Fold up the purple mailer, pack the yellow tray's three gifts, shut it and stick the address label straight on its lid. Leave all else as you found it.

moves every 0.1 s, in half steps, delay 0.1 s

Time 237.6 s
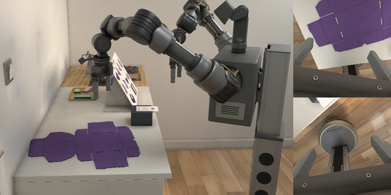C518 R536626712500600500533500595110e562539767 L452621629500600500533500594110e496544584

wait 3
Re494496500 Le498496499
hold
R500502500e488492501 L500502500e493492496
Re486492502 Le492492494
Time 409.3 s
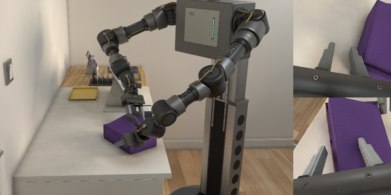C518 R489664662529575440423481439064e446585756 L470672617435556552563500578030e564599608

R501518504525500472500
R500516502522500475500 L501496494
R500516500513500484500 L515480470500498498500
R500512500 L531460448
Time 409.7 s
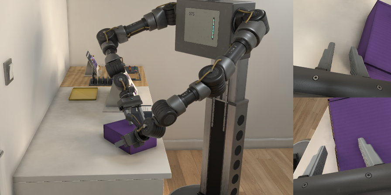C518 R489668662541576449422500437063e446584750 L472670613435556551562500579030e565598607

R500492500 L540440444
R500468500 L538430453
R500432498 L536428465
R500414500 L535432473
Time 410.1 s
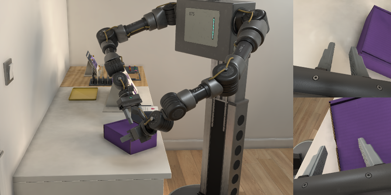C518 R489659662540576449422500438063e444580751 L480656604435556551562500579030e577593595

R500438502 L525456486
hold
R500498500
hold
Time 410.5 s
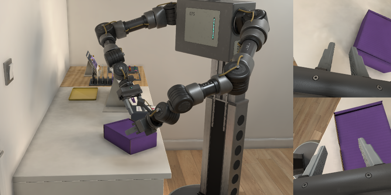C518 R489653662540576449422500438063e443576752 L482652603435556551562500579030e582591591

hold
hold
R504500501
L502498500
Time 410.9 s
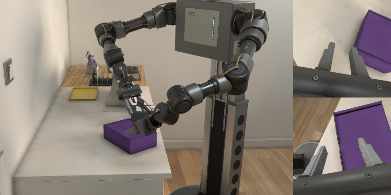C518 R489653662540576449422500438063e443576752 L482652603435556551562500579030e582591591

hold
R500500500
hold
hold
R475500502513500510465e496470475 L514496537489508508496
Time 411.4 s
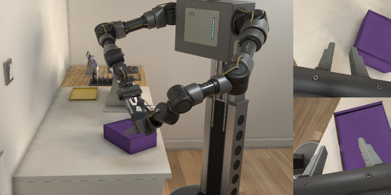C518 R489653662540576449422500438063e443576752 L482652603435556551562500579030e582591591

R449500504525500520500 L529494574477518515500
R435498504528500527500 L538492591473522516500
R434500506530500527500 L538488589475522516500
R432500507530502527500 L538488591475522518500
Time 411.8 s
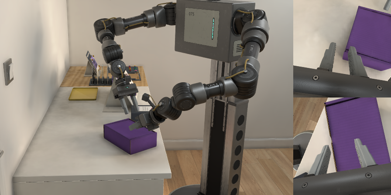C518 R478653663527590465422499437029e443566742 L489650619436558550571519568026e594596589

R432500509530502527500 L534490591475522518500
R432500507530502527500 L536492593473524516500
R436498506528500525500 L536492591473524516500
R461496504517500517500 L536494589475522518500
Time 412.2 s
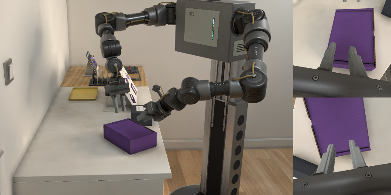C518 R465653664511598482422498438028e446558729 L495649636437560549576537552026e600599590

R484498501 L536496589475522518500
L536496591473522516500
R500500502 L534496591473522516500
L536502593473524516500
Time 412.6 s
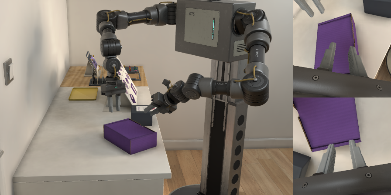C518 R462653665506599487422497438028e447557727 L503648657437562547577557528026e601603592

L534502589475522516500e489522520
L534502589475522516500
L536504591473522516500
L536506591473522516500
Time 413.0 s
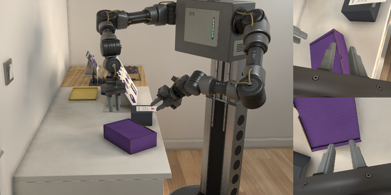C518 R462653665506599487422497438028e447557727 L510648673437563546573568508026e598608597

L536506591473522518500
L534508591473522518500
L534508589475522516500
L534506589475522516500
